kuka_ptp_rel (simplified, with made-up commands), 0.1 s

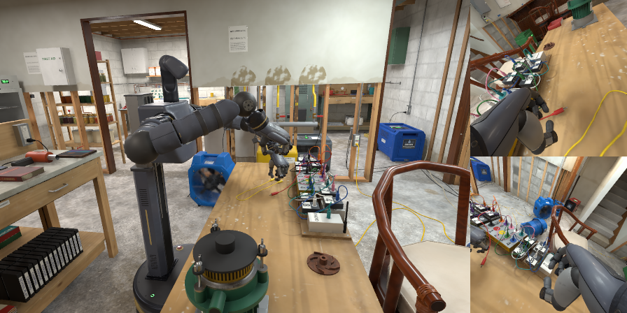R joints 97 74 -77 101 96 -69 24, 540 -330 272, -4 27 -96, 99 17 0, 7, tips 17 31 106, 18 63 108, 7 43 74, -10 40 66, -22 39 60. L joints 75 26 -84 91 81 -51 10, 532 -32 61, -15 -9 -98, -55 83 1, 8, tips 17 -31 106, 18 -63 108, 7 -44 74, -10 -40 66, -22 -39 59. Torso joints 638. Base. Camera 549 -1171 532, -16 94 -30, 99 16 -3

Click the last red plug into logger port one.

R: PTP_REL {A1 0.01, A2 0.05, A3 0.01, A4 0.09, A5 -0.01, A6 0.01, A7 0.03}
R: GRIP(8.0)
L: PTP_REL {A1 -0.74, A2 -0.51, A3 0.07, A4 -0.84, A5 0.62, A6 0.39, A7 -0.31}
L: GRIP(7.8)
